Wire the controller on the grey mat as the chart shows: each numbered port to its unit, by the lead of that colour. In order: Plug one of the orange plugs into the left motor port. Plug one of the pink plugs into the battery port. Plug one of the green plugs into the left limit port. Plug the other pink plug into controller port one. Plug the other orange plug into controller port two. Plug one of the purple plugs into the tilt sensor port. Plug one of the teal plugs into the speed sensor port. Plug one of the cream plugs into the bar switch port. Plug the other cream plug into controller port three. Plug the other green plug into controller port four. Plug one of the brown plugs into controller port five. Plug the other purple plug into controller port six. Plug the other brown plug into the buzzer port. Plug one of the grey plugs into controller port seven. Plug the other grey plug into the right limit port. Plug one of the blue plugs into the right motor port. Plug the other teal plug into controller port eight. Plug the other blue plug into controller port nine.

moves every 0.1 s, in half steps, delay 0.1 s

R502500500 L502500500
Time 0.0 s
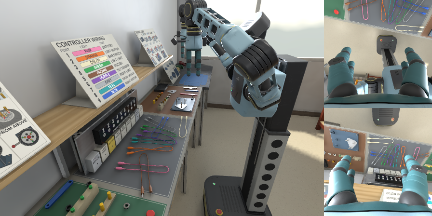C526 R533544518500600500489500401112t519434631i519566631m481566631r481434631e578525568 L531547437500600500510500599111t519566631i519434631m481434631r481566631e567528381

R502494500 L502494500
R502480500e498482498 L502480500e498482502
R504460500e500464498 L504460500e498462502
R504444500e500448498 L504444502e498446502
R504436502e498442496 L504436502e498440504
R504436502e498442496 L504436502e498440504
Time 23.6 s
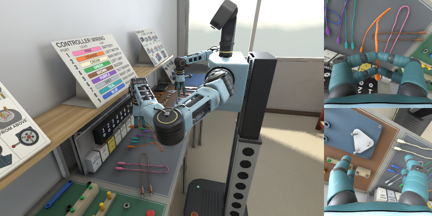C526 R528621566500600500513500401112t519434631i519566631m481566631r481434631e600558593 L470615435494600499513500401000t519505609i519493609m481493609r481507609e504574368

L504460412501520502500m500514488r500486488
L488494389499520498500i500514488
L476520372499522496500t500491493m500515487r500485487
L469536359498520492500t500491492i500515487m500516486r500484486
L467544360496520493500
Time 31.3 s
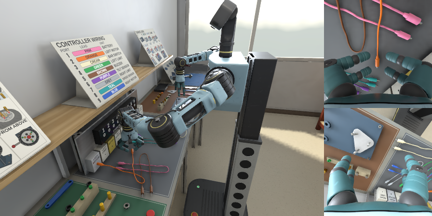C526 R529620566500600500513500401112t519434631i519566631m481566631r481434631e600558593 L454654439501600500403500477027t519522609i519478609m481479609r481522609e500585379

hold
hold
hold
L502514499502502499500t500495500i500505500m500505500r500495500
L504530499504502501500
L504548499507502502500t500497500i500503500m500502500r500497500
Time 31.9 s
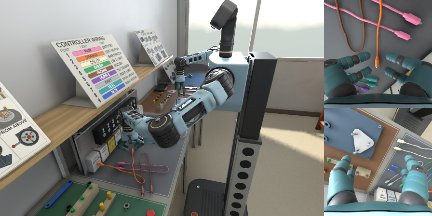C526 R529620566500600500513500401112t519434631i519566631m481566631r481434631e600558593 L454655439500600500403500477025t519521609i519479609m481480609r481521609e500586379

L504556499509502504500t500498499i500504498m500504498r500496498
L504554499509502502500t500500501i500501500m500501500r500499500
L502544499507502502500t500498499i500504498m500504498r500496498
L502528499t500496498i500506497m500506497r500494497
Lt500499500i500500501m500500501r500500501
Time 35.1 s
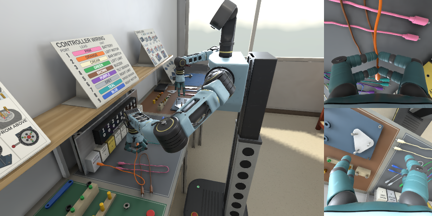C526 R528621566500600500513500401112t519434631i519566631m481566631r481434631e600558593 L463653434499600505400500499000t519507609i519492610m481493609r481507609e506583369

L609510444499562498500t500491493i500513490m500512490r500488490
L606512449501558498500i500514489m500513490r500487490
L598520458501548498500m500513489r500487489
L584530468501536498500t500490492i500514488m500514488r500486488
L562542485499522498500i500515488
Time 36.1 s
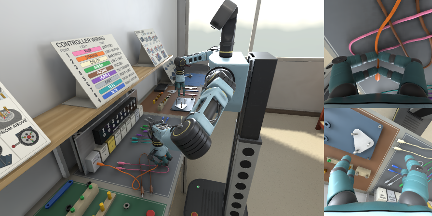C526 R528620566500600500513500401112t519434631i519566631m481566631r481434631e600558593 L492664423503600505412500547000t519507609i519493609m481493609r481507609e519578356

hold
hold
hold
Lt500493493i500512489m500512489r500488489
Lt500502498i500501496m500501496r500499496
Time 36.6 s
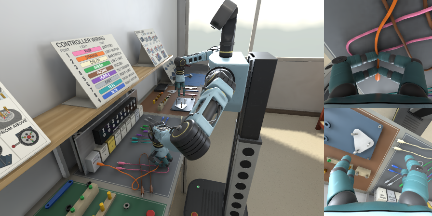C526 R529620566500600500513500401112t519434631i519566631m481566631r481434631e600558593 L493666423503600505412500547000t519507609i519493609m481493609r481507609e519579357

Lt500509499i500489499m500489499r500511499
L502498499t500513501i500486501m500486500r500514500
Lt500513501i500486501m500485501r500514501
Lt500507501i500493501m500492501r500507501
Lt500502500m500497500
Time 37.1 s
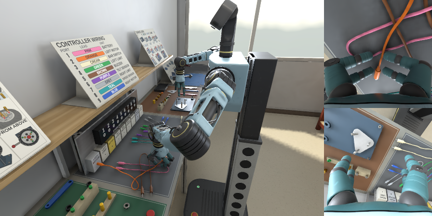C526 R528620566500600500513500401112t519434631i519566631m481566631r481434631e600558593 L493666423503600505412500547022t519519609i519481609m481481609r481519609e519579357

hold
Lm500501500
hold
L502492499
L502480499498500501500
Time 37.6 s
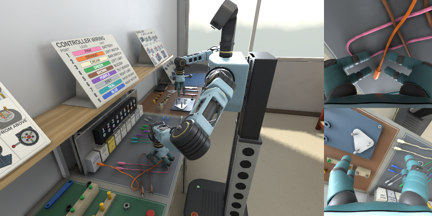C526 R529620566500600500513500401112t519434631i519566631m481566631r481434631e600558593 L493666423503600505412500547027t519522609i519478609m481479609r481521609e519579357

L500462500495500504500
L500446500493500504500
L501444498491500505500
L501452498
L502468499
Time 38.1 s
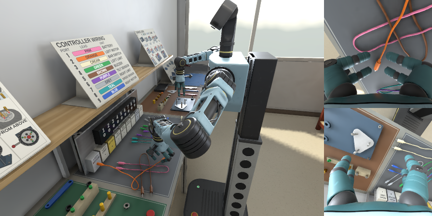C526 R529620566500600500513500401112t519434631i519566631m481566631r481434631e600558593 L493658423500600501412500547027t519522609i519478609m481479609r481521609e519577356

L502482499498500501500
hold
hold
hold
L489498497500490500500
L473496493500476500500e491494505
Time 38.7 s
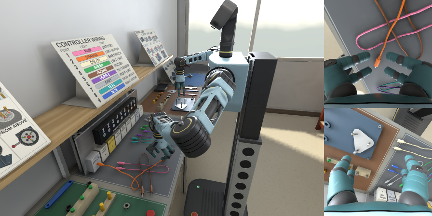C526 R528620566500600500513500401112t519434631i519566631m481566631r481434631e600558593 L493654423500600500412500547027t519522609i519478609m481479609r481521609e519575355

L453492488500450500500
L437488484500426500500
L429486485500400500500
L425486486500382500500
L426486490500372500500
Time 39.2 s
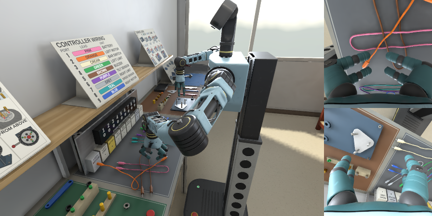C526 R528620566500600500513500401112t519434631i519566631m481566631r481434631e600558593 L484653421500600500401500513027t519522609i519478609m481479609r481521609e517575356

L428486493499368502500
L427486498499368502500
L425486500499368502500
L419488502500372500500
L414490505501380502500
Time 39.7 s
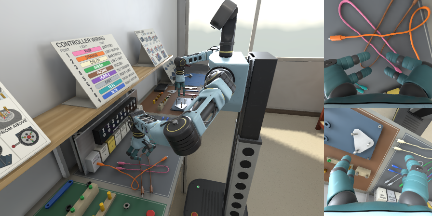C526 R528620565500600500513500401112t519434631i519566631m481566631r481434631e600558593 L468650420500600500428500430027t519522609i519478609m481479609r481521609e513578361

L416500511501402502500e459520547
L424514517501426502500
L446526515501456502500
L468530511
L487524504
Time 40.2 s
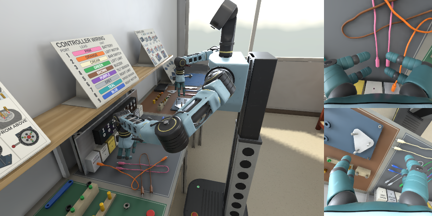C526 R528621566500600500513500401112t519434631i519566631m481566631r481434631e600558593 L452651422501600500486501401027t519522609i519478609m481479609r481521609e506582369

L496514501499498502500
hold
L502500499
hold
hold
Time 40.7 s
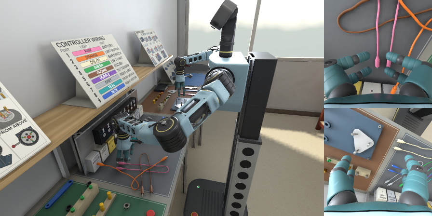C526 R529620566500600500513500401112t519434631i519566631m481566631r481434631e600558593 L450655423500600500489500401027t519522609i519478609m481479609r481521609e505584371

hold
L502514499501502502500t500495500i500505500m500505500r500495500
L504528499501502504500
L504546501502504506500t500497500i500503500m500502500r500498500
L504554501502502508500t500498499i500504498m500504498r500496498
L502554499500502508500t500500501i500501500m500500501r500499500
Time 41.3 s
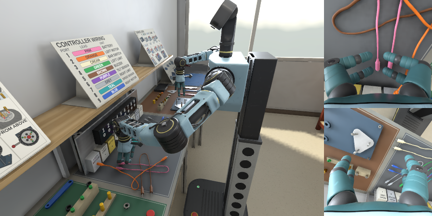C526 R529620566500600500513500401112t519434631i519566631m481566631r481434631e600558593 L451659423498600500488500401018t519517609i519482609m481483609r481518609e505585372

L502544499500502508500t500498499i500503499m500503499r500496499
L502528499t500496498i500505497m500505497r500494497
Lt500499500i500500501m500500501r500500501
Lt500501501
L502500499m500497502
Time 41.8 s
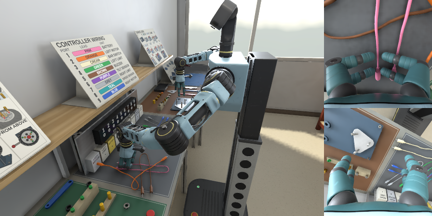C526 R528620566500600500513500401112t519434631i519566631m481566631r481434631e600558593 L451666423494600500487500401012t519515608i519486608m481486608r481514608e506588372

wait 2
Lt500495500i500505500m500505500r500495500
hold
Lt500495500i500505500m500505500r500495500
Lt500495500i500505500m500505500r500495500
Lt500495500i500505500m500505500r500495500
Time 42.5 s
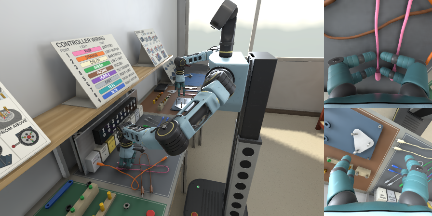C526 R528620566500600500513500401112t519434631i519566631m481566631r481434631e600558593 L451666423494600501487500401006t519511609i519489609m481488609r481511609e506588372

Lt500495500i500505500m500505500r500495500
Lt500495500i500505500m500499500r500500499
Lt500495499i500505499m500499499r500501499
Lt500494499i500506499
Lt500497497i500505496m500506497r500494497
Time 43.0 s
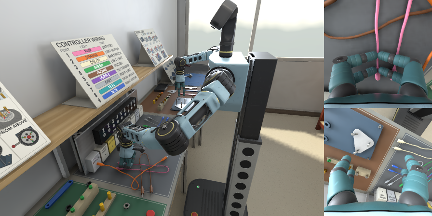C526 R529620566500600500513500401112t519434631i519566631m481566631r481434631e600558593 L451666423494600501487500401000t519506610i519492611m481490610r481509609e506588372

Lt500497496i500506495m500507497
Lt500496496
Li500506495r500495497
Li500507495m500505497r500494497
Lt500495496m500506496r500494496
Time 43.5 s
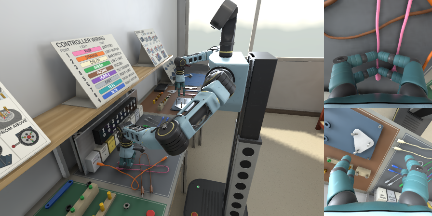C526 R529621566500600500513500401112t519434631i519566631m481566631r481434631e600558593 L451666423494600501487500401000t519506610i519493610m481492609r481507609e506588372

Li500508494m500507496r500493496
L502498499t500494495m500507495r500492495
L502496499i500509493m500508495
L499494498i500510493m500509494r500491494
L499486498t500493494i500510492r500491493
L502472499i500511492m500510493r500490493
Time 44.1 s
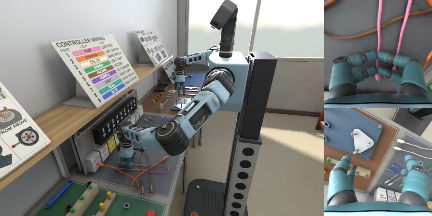C526 R528621566500600500513500401112t519434631i519566631m481566631r481434631e600558593 L451666423494600501487500401000t519506610i519493610m481492609r481507609e506588372

L504456499i500511491m500510492r500490492
L504440499499500498500t500492494m500511491r500489491
L512436497499504498500i500512491
L529446498499508496500i500513490m500512490r500488490
L543464505499510496500t500491493i500513489r500487490
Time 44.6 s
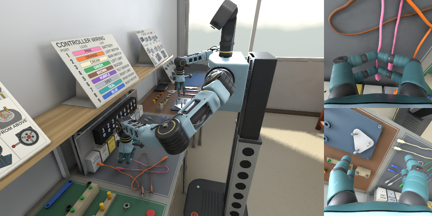C526 R529620566500600500513500401112t519434631i519566631m481566631r481434631e600558593 L451657423494600501486500401000t519506609i519493609m481493609r481507609e506585370

L550484523499512496500m500513489r500487489
L544496546499514496500t500491492i500514488r500486488
L532506570501516496500t500490492m500514488
L508510579501516496500i500515487r500485487
L477514573500512494500t500490491m500515487
